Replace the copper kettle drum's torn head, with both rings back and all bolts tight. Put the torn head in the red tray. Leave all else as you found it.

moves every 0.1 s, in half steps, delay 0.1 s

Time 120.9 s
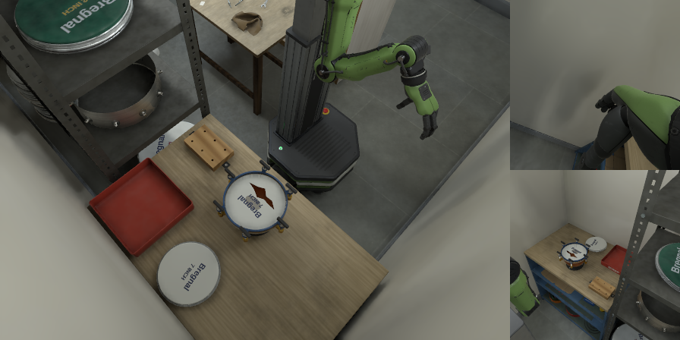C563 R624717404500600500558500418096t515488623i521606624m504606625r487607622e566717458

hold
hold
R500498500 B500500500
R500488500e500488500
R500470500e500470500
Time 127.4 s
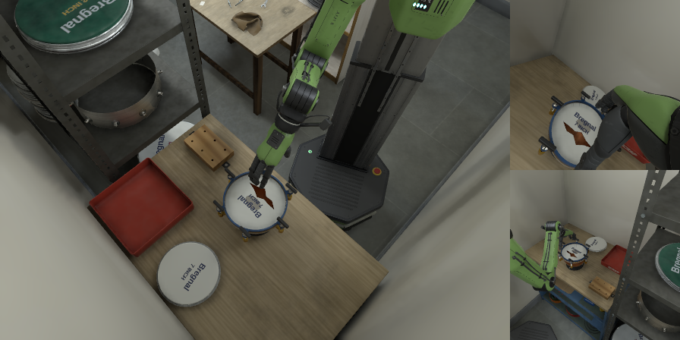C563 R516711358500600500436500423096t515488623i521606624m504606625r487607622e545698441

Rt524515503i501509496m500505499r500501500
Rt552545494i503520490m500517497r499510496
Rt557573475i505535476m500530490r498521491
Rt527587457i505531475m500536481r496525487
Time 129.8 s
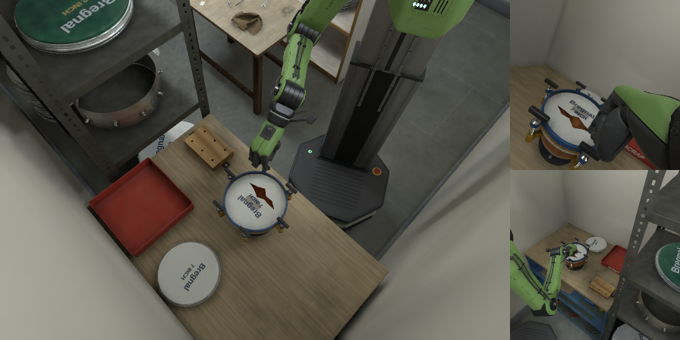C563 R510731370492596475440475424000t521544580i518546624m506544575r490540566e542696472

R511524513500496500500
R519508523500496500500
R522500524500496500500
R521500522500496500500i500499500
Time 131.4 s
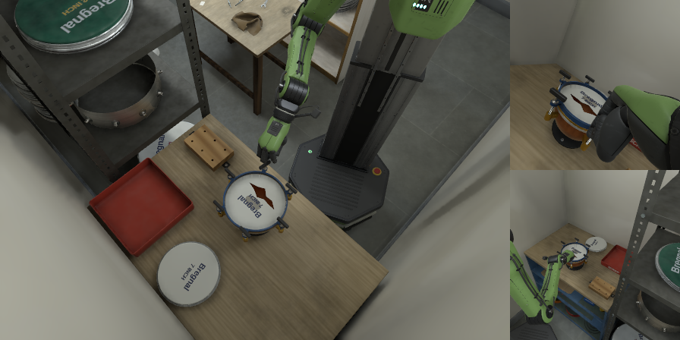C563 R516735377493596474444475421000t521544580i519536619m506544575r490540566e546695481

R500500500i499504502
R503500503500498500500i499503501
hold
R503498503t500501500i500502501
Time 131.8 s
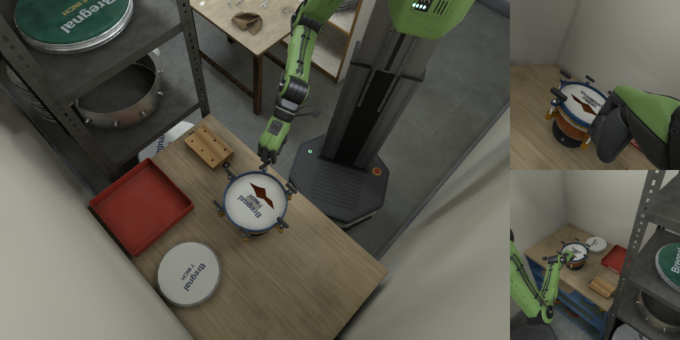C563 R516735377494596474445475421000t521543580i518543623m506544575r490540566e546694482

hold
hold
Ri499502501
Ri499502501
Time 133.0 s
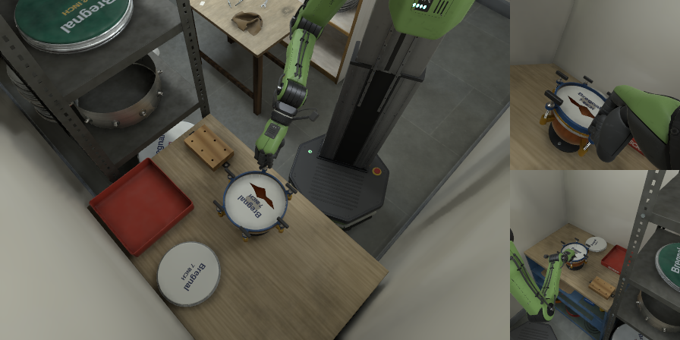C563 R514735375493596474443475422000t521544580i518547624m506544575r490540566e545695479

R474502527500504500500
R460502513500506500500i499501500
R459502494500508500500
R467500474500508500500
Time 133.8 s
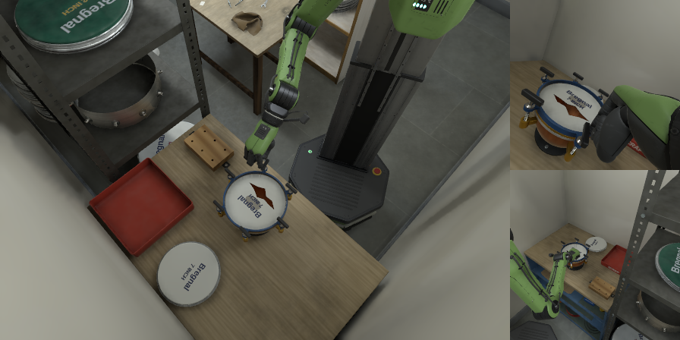C563 R506735373492596474439475425000t521544580i518546624m506544575r490540566e540694477

R538498499500492500500i499505501
R537498519500492500500
R525500533
R509500542
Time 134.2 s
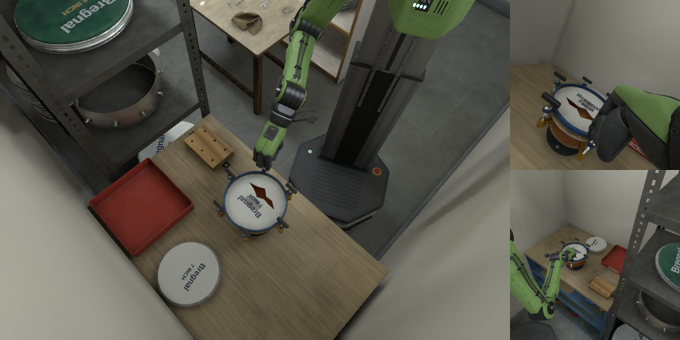C563 R513735373493596474443475422000t521544580i517550625m506544575r490540566e545696477

R488502538
R470502528500504500500
R459502511500508500500
R458502490500508500500
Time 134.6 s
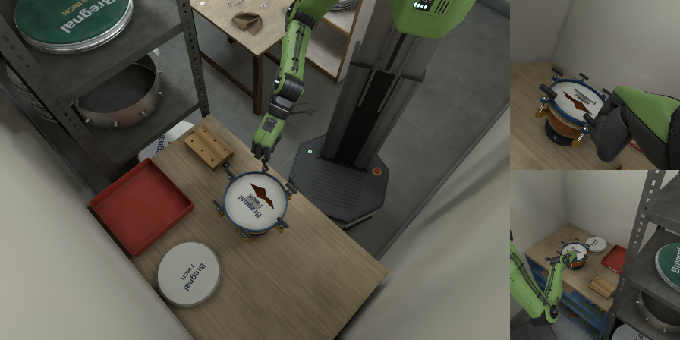C563 R510735380492596474442475423000t521544580i518546624m506544575r490540566e541692484

R471500472500506500500
R489498459500504500500i499505502
R508498459502500499500i499506502
R524498468500496500500i499506502
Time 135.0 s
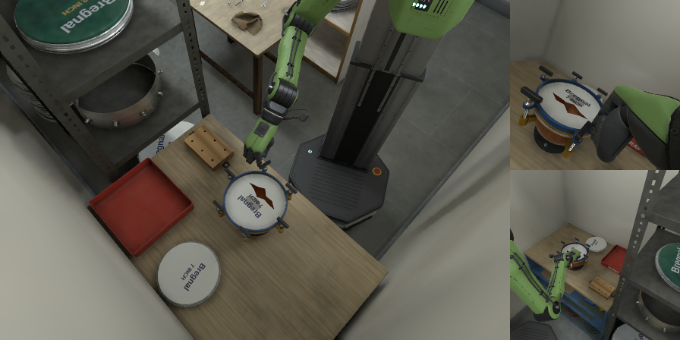C563 R506735374492596474438475425000t521544580i517547624m506544575r490540566e539693479

R535498485500492500500
R537498503500492500500
R532500522500494500500i500500499
R521500535500496500500
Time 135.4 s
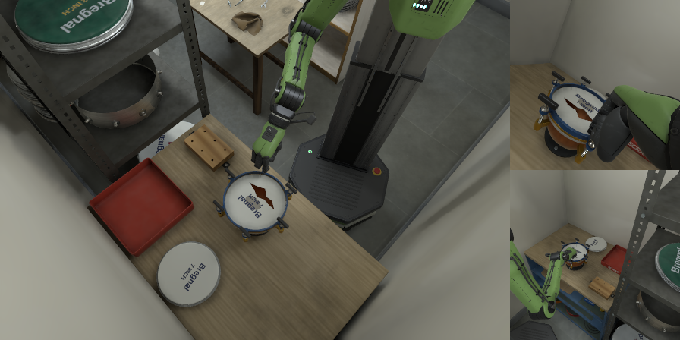C563 R512735372493596474442475422000t521544580i516555626m506544575r490540566e544696476

R502502540i500497499
R482502538500502500500i500496499
R467502527500506500500i500497499
R455502510502508499500i500500499
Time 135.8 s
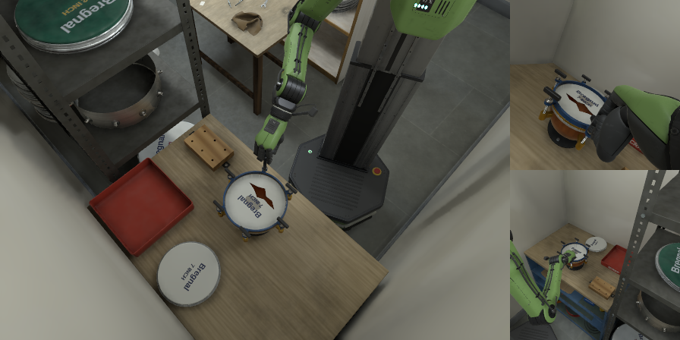C563 R513735379493596474443475422000t521544580i517547624m506544575r490540566e542693483

R457502488500508500500
R471502468500506500500i499504501
R493500458i498508503
R513498459i498508504
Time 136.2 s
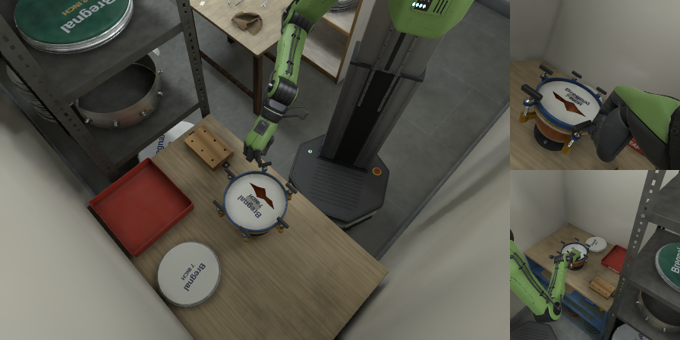C563 R505735376491596474439475425000t521544580i518545623m506544575r490540566e538692481

R526498471500496500500i499503502
R536500489500492500500i500498500
R538500510500492500500i500495499
R531500527500494500500i500496499
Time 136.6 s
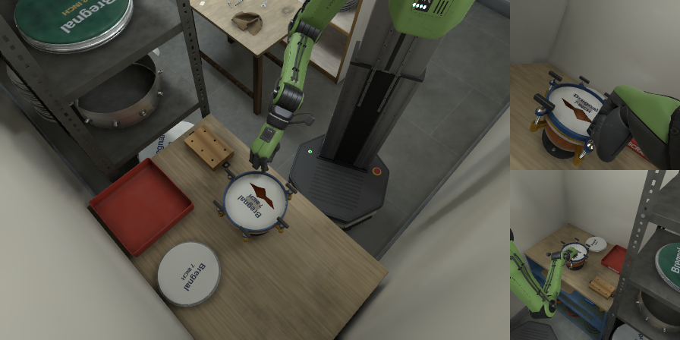C563 R511735371492596474441475423000t521544580i517552626m506544575r490540566e544696475

R516500537500496500500i501495498
R499500543i501495498
R479502535500502500500i500496499
R464502524502506499500i499499500
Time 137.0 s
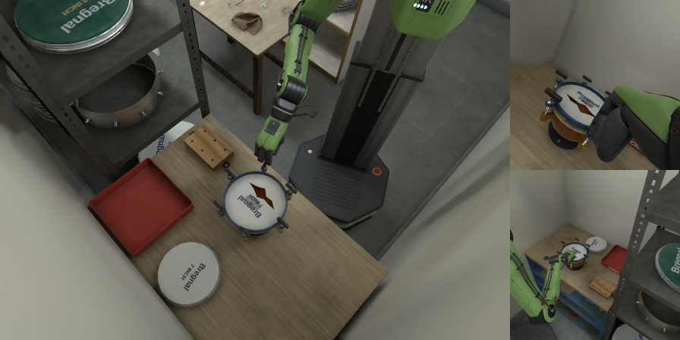C563 R514735378493596474443474422000t521544580i518547624m506544575r490540566e543694482

R458502502502508499500i499500500
R463502480500508500500
R479500465500506500500i500501500
R496500459i499505502
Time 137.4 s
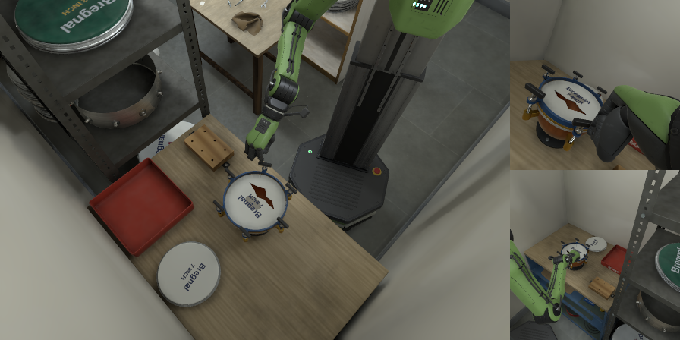C563 R506735378492596474439475425000t521544580i518542622m506544575r490540566e538691482

R514498463500498500500i499506503
R530498472500494500500i499506502
R538498493500492500500
R538498512500492500500
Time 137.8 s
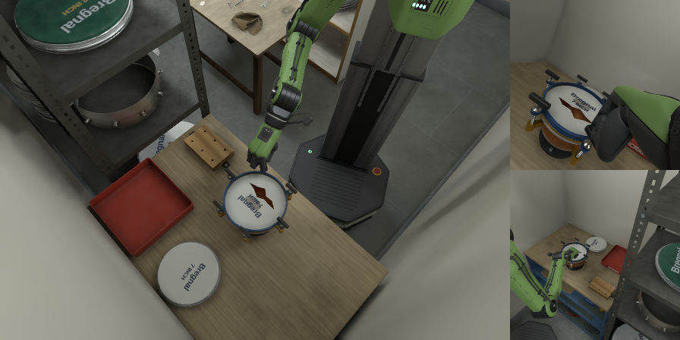C563 R509735371492596475440475424000t521544580i517548625m506544575r490540566e542695475

R528500530500494500500
R513500540i500501500
R492500537i500501500
R474500529500502500500i500501500
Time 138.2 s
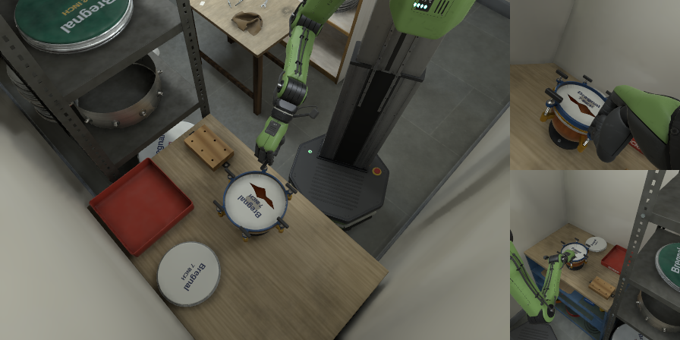C563 R514735377493596474443475422000t521544580i518546624m506544575r490540566e544694481

R474502516500504500500i500501500
R488502507
Ri500501500
hold
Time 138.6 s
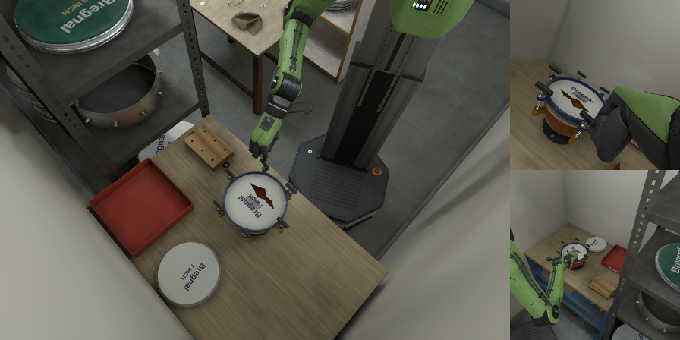C563 R510735381493596474442475423000t521544580i518545623m506544575r490540566e539691485

Ri499503501
R499484498500502500500
R499458498500504500500i500502501
R485452488500508500500i500502501
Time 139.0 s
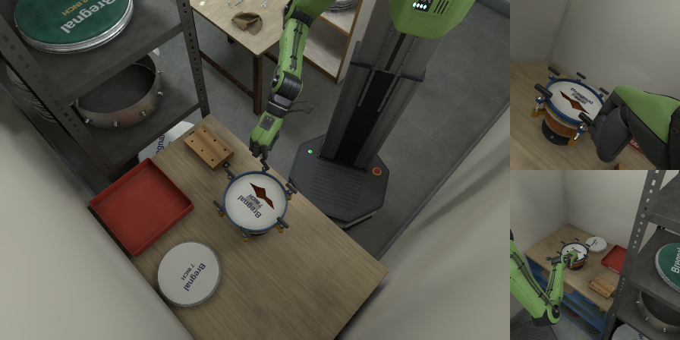C563 R510733380492596474441475423000t521544580i517546624m506544575r490540566e539691485

R461466474501514502500
R437484457501516502500
R423496447501518502500
R419498440500520500500
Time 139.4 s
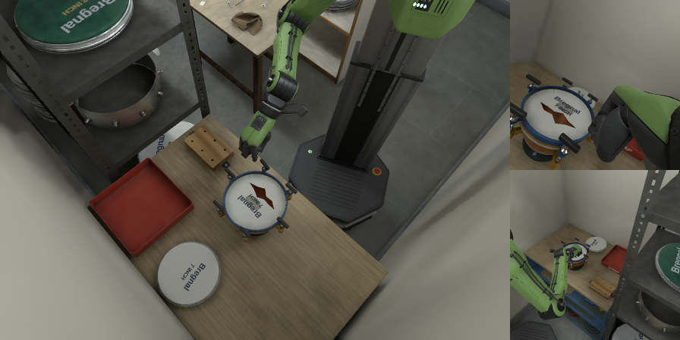C563 R500727374489596475434474429000t521544580i518547624m506544575r490540566e533691479

R417494441500520500500
R432502455500514500500
R456520472
R479536489
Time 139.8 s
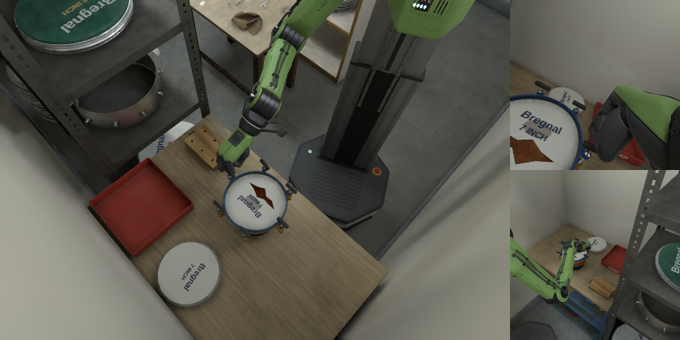C563 R485728363487596477426475438000t521544580i518547624m506544575r490540566e530692462

R491542499498496501500
R503532509498496501500
R515514518500496500500
R521502522500496500500
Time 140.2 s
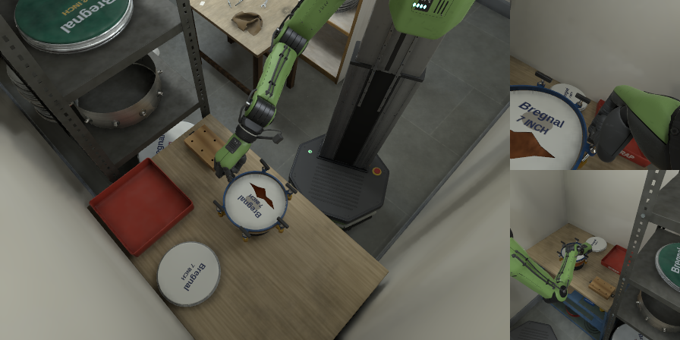C563 R484735363488596476427475436000t521544580i518547624m506544575r490540566e531693461

R521500522500496500500
R519500523
R519500523502498499500i500494498
R517502524502498499500
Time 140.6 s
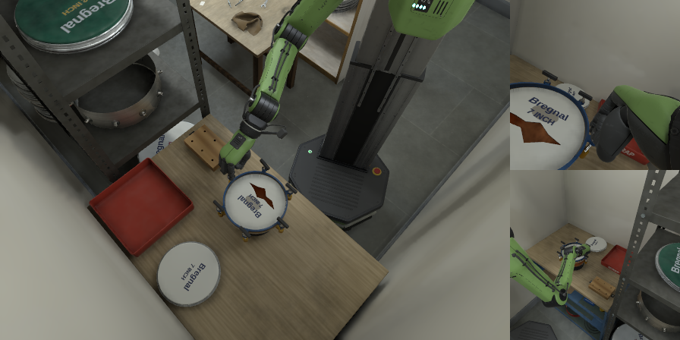C563 R487735366488596476429474434000t521544580i516561628m506544575r490540566e531693466

R514502520i501486497
R511502519i502482496
R509502518502500499500i503479495
Ri503475494
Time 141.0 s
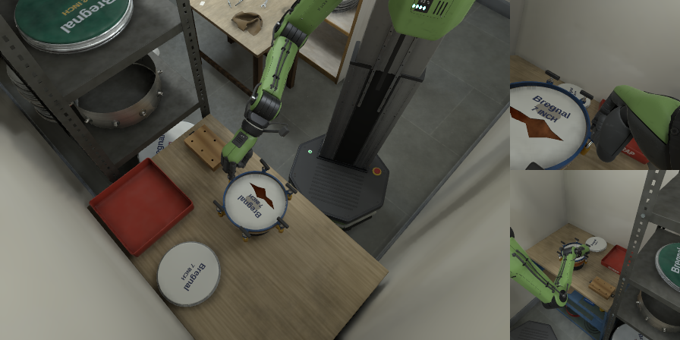C563 R489735367488596475430474434000t521544580i514567628m506544575r490540566e532693468

Ri504472493
Ri505470492
R509502518i505468491
R512502521502500499500i505467490
R514500520i501468488
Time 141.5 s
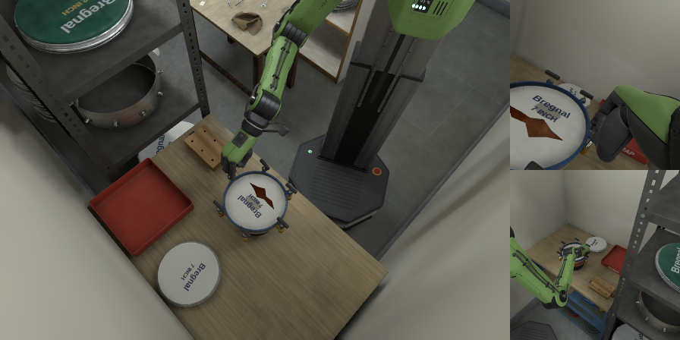C563 R489735367488596475430474434000t521544580i517565628m506544575r490540566e532692468

Ri501485493
Ri499503501
Ri499508503
Ri499508503
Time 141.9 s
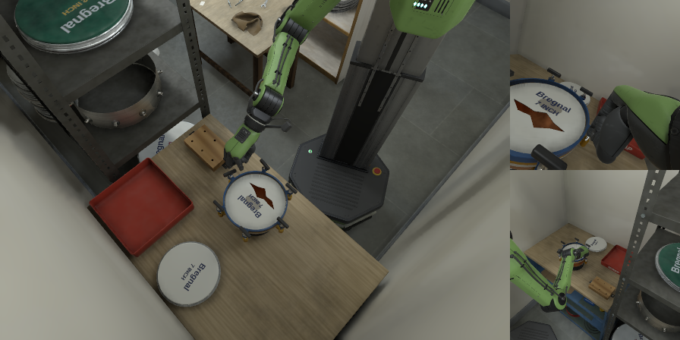C563 R490735371488596476430475433000t521543581i519540621m506544575r490540566e532692470

Ri499505502
Ri499504502
R502498499
hold
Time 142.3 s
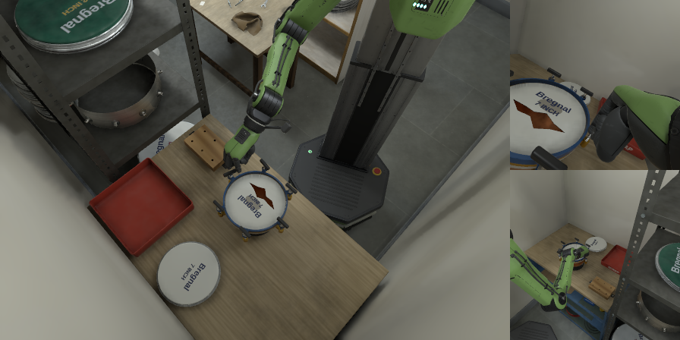C563 R490735370488596476430475433000t521544580i518546624m506544575r490540566e532692470

hold
Ri499503501
hold
R501500496i499504501
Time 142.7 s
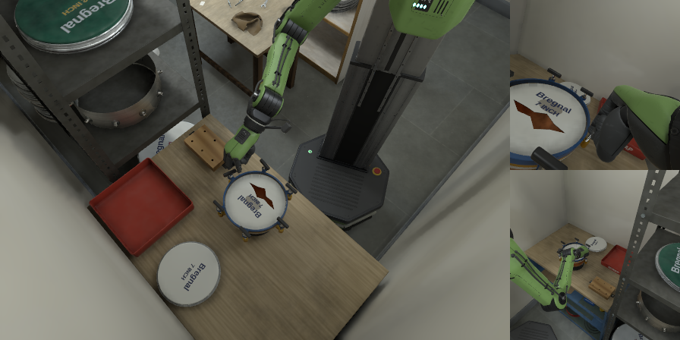C563 R490735370488596476430475433000t521544580i517546624m506544575r490540566e532692470

R496500476
R490500461i499504501
R483502472500504500500i500502501
R481500494
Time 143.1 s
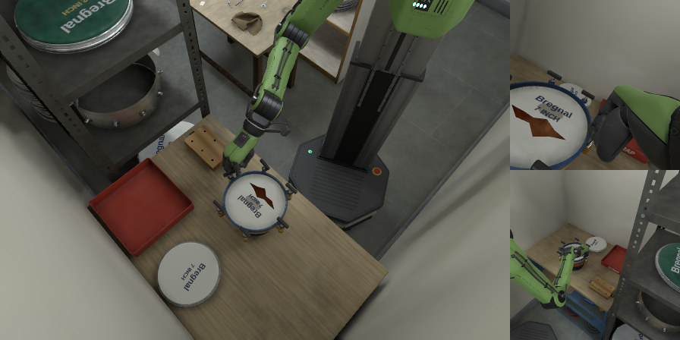C563 R490735366488596476430475433000t521544580i517547624m506544575r490540566e533693465

R494498519i500501500
R504500535
R497500539500502500500
R483500534500506500500i500499500
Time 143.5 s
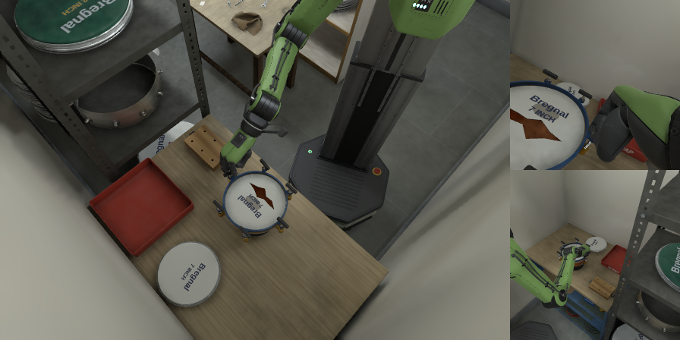C563 R488735367488596476429475435000t521544580i517548624m506544575r490540566e531692468

R468500522502508499500
R460500506500508500500i500498500
R461500487500508500500i499503501
R472500470
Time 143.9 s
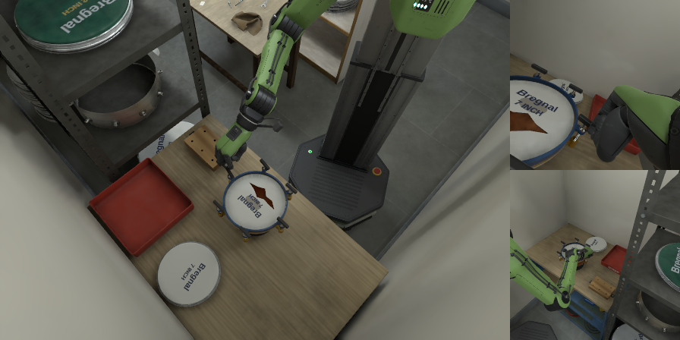C563 R483735373487596476426475438000t521544580i518543623m506544575r490540566e527690471

R491500458i498508503
R508498459500496500500i499507502
R525498470500492500500i499505502
R535498485500492500500
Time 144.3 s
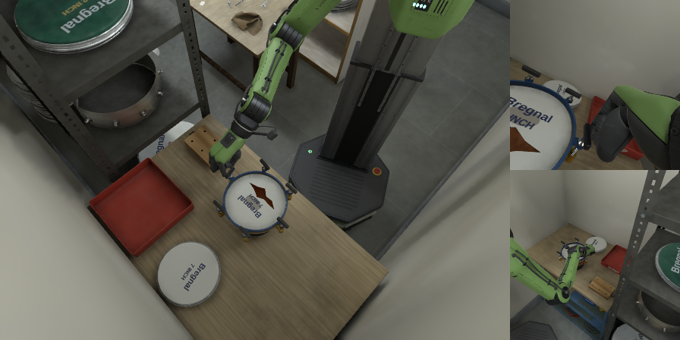C563 R480735367487596477424475439000t521544580i517548625m506544575r490540566e528692463

R538498505500492500500
R534498524500494500500i500501500
R519500536i500496499
R502502540i501493498
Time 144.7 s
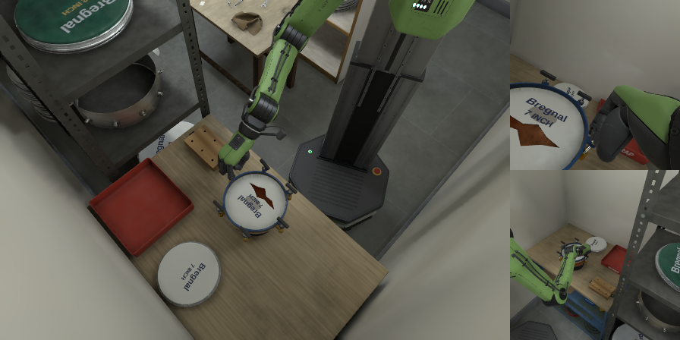C563 R487735366488596476428475435000t521544580i516556627m506544575r490540566e531693465

R481502537500504500500i501491497
R466502529502508499500i501493498
R456502514502510499500i499501500
R458502490500510500500i499502501
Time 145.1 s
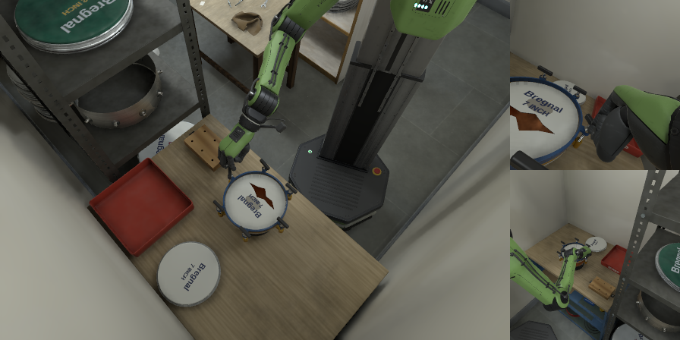C563 R485735373487596477427475436000t521544580i518545623m506544575r490540566e528690471

R475502467i499504501
R492500456
R511498460500496500500i499505501
R525496470500492500500i499505502
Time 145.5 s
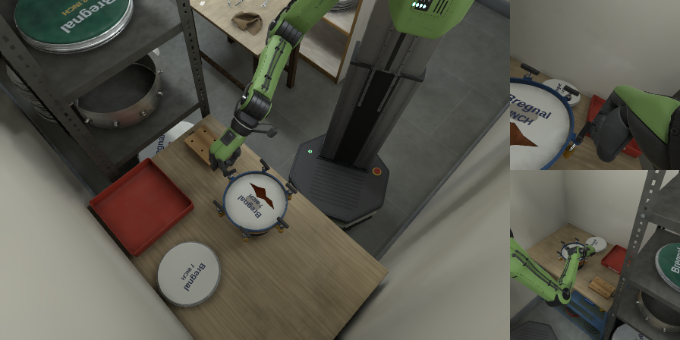C563 R479735368487596477424475440000t521544580i518545623m506544575r490540566e528691465

R536498487500492500500i500501500
R538498505500492500500i500497499
R532500522500494500500i501495498
R519500536i501493498
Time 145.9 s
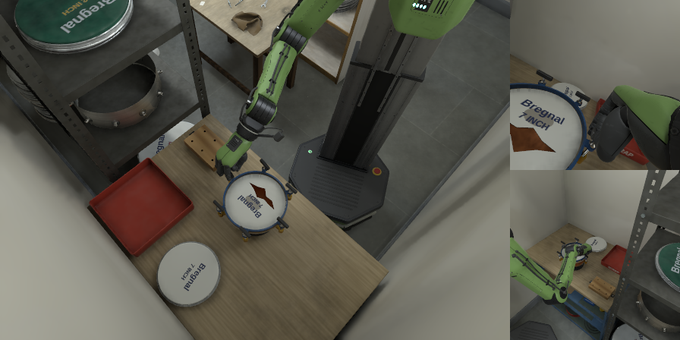C563 R485735365488596477428475436000t521544580i516552625m506544575r490540566e531693463

R502500540500500500500i501492497
R484500538500504500500i501491497
R467502525500508500500i500497499
R460502506500510500500i500498499
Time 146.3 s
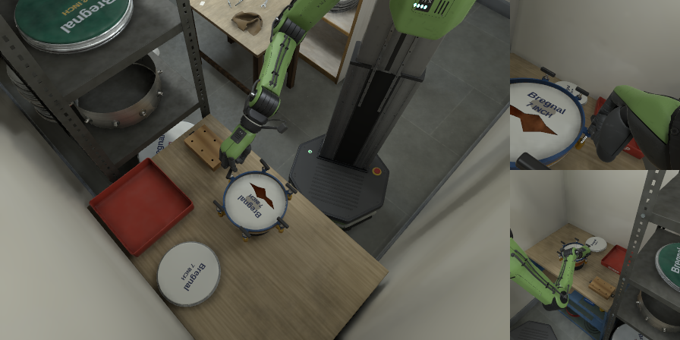C563 R487735372487596476428475435000t521544580i518543622m506544575r490540566e529691471

R464502483500508500500i500499499
R474502469500506500500
R492500460500502500500
R508498459500496500500
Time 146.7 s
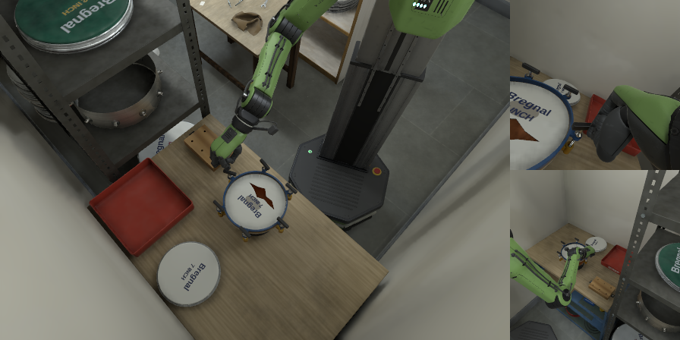C563 R480735371486596477424475440000t521544580i519537619m506544575r490540566e527690467

R526498467500492500500i499503502
R540498477500490500500
R542498499500492500500i500497499
R536498523500494500500i501495498
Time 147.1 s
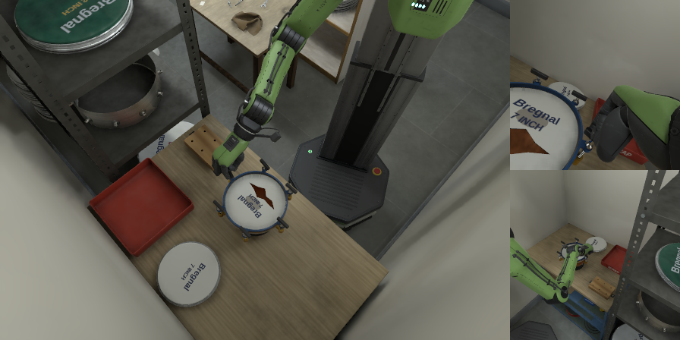C563 R483735364487596477427475436000t521544580i518546623m506544575r490540566e531693462

R517498541i501494497
R499500543500502500500i501493497
R482502532500506500500i501494497
R471502519500508500500
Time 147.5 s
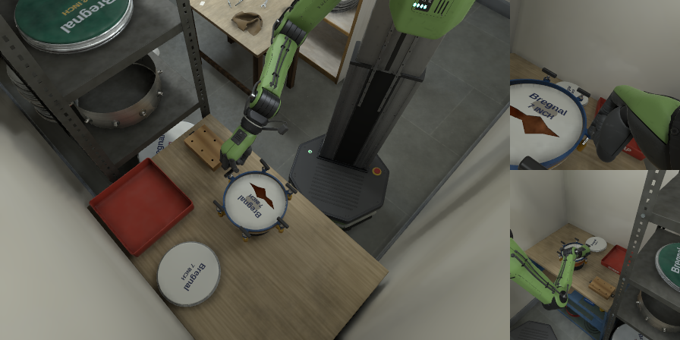C563 R487735371488596476428475435000t521544580i519540621m506544575r490540566e530691470

R465502502500508500500
R465500485500508500500
R474500469
R489500459i499503502
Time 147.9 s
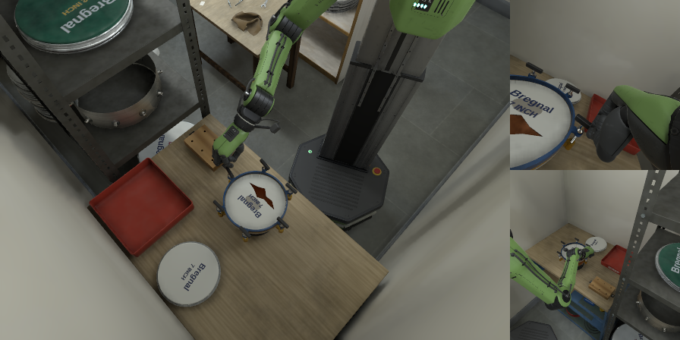C563 R481735372486596477425475439000t521544580i520535618m506544575r490540566e527690469

R508500459500496500500
R525498463498492501500i499504502
R541496472497490499500i499503501
R548496491500492500500i501496498
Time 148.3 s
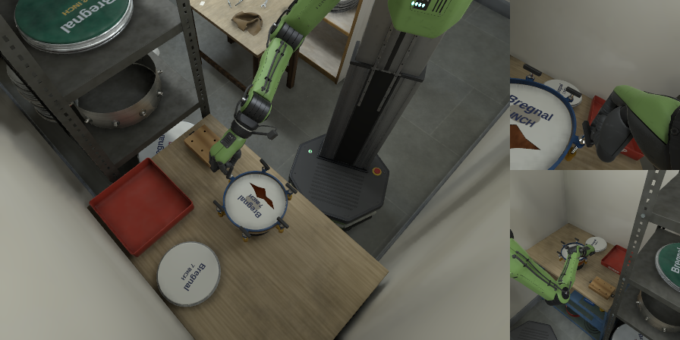C563 R481735367487596477426475438000t521544580i518544623m506544575r490540566e529692463

R539498520500494500500i501496499
R519498540i499502502
R495500544500502500500i499506503
R483502534500504500500
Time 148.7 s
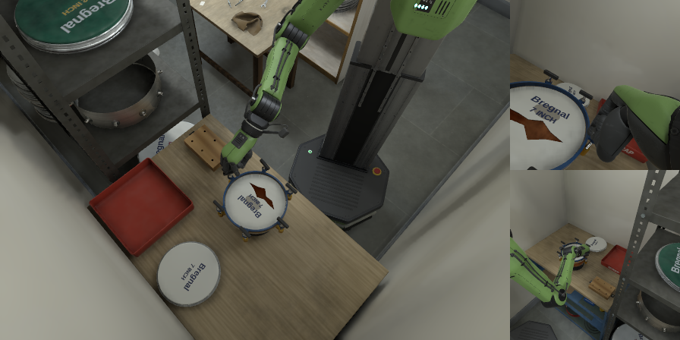C563 R488735368488596476429475434000t521544580i518543623m506544575r490540566e531692468

R488502515
R499500503i500502500
hold
hold
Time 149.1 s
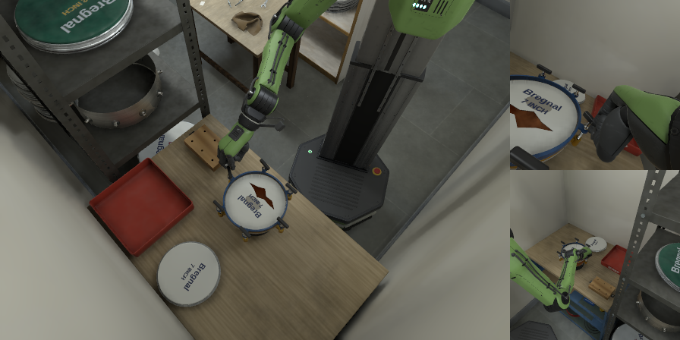C563 R486735373487596476428475436000t521544580i518547624m506544575r490540566e529690472

Ri499502501
Ri499502501
R499502498
R499502498
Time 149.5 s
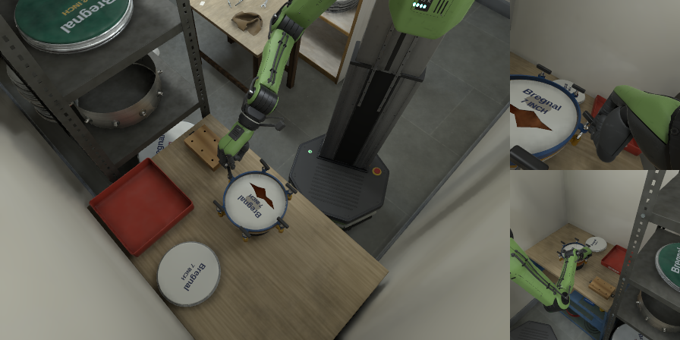C563 R486735373487596476428475436000t521544580i517547624m506544575r490540566e529690472

hold
hold
R500470500500506500500
R497446492500510500500
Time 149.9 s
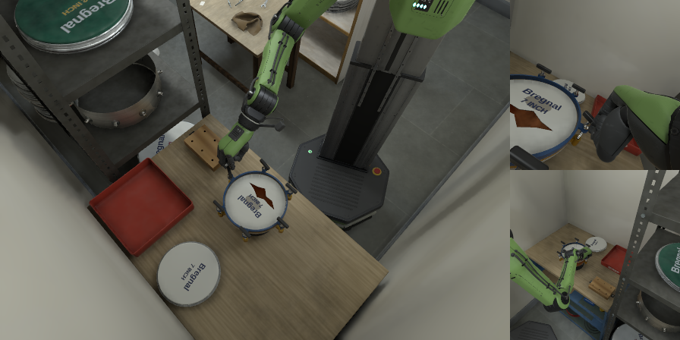C563 R486735373487596476428475436000t521544580i517547624m506544575r490540566e529690472

R481456464501508502500
R464480432499506503500
R460496408
R464500396500498500500
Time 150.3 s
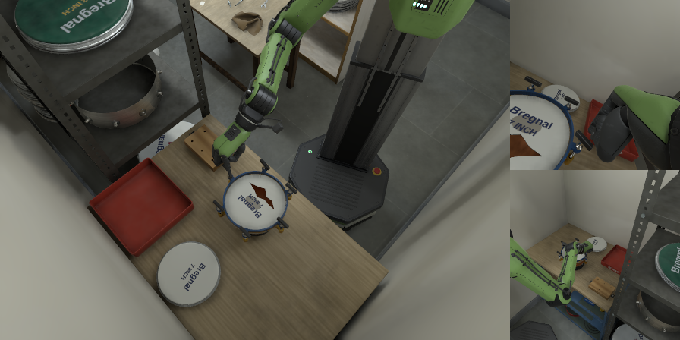C563 R482727366486596477424474440000t521544580i517547624m506544575r490540566e527691463

R475498392500494500500
R485494395500492500500
R495504417500492500500
R499520445500492500500
